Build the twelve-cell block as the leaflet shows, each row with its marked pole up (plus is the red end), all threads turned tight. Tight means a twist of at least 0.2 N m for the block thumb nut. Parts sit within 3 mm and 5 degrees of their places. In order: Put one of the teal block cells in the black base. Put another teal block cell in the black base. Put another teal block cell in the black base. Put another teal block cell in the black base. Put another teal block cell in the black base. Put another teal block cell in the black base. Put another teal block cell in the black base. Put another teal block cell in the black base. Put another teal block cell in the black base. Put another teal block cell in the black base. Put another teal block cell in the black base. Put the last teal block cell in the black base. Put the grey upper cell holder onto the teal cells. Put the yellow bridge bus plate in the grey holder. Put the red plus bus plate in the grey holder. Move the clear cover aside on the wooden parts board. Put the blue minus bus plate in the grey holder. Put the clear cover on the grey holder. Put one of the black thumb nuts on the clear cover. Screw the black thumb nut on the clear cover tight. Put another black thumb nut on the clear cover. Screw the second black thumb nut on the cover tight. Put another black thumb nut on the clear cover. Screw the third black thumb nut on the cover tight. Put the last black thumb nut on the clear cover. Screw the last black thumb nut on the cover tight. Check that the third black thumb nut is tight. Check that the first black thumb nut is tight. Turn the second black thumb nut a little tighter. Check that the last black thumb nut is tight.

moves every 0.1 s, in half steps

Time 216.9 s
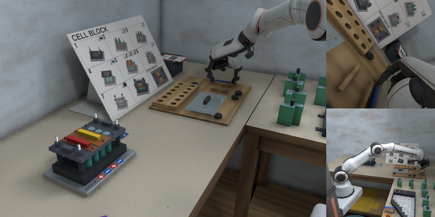C526 R563610547515593532411498546043t523524677i530615678m509562605r486557593l470555585e590526415

hold
Ri500494500
Rt501507499
hold
hold
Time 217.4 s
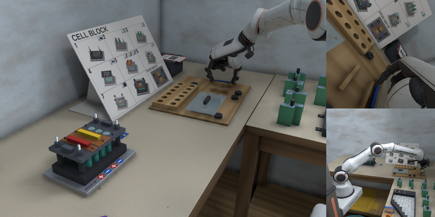C526 R562610547515593532411498546042t523526677i531616678m509562605r486557593l470555585e590526415

R504498496
R510494495
R521494491500496500500
R527494488500494500500
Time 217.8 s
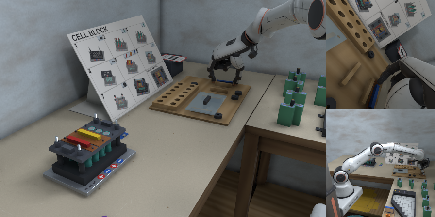C526 R566609546514593533410498544042t523526677i531617678m509562605r486557593l470555585e591525414

R531496484500494500500
R531496484500494500500
R533498486500492500500
R531496486500492500500
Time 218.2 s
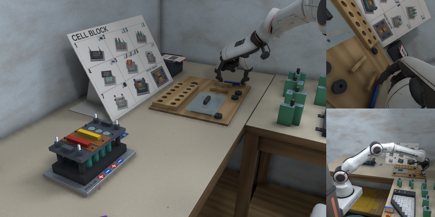C526 R572609544513593534408498539042t523526677i531617678m509562605r486557593l470555585e595523413

R529496488500494500500
R527496488498496500500
R517500491
hold
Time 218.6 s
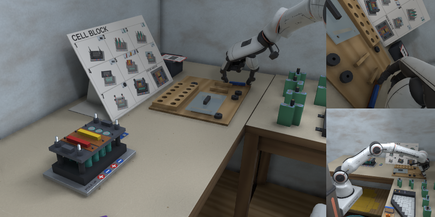C526 R577609542512593534407498537042t523526677i531616678m509562605r486557593l470555585e597522412

hold
R500496498
Rt501505500i500495500
Rt500502500i500498500
Rt500499500i500501500
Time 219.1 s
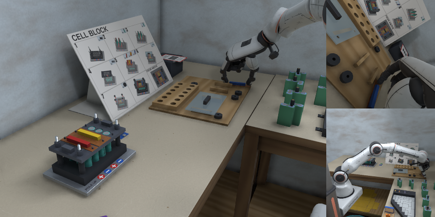C526 R577609542512594533407499537042t523526677i531616679m509562605r486557593l470555585e597522412

Rt500498500i500502500
Rt500496500i500503500
R500490498t499492500i495502500
R500484498t499492500i493500500
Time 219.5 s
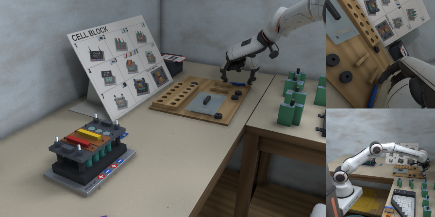C526 R577608542512594533407499537049t522520677i528619679m509562605r486557593l470555585e597522412

R500480498t499493500i493499500
R500482496t499496499i495499499
hold
R500494498
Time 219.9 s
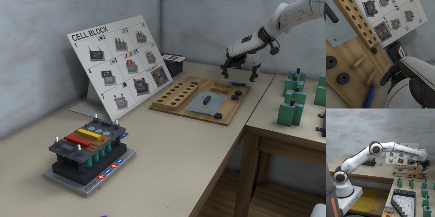C526 R577606542512594533407498537053t521515676i522618678m509562605r486557593l470555585e597521412

Rt500499500
hold
R500496498t500504500i499496500
R500486498498508500500t501507497i500491492
R500476498496516502500t501511489i501488485
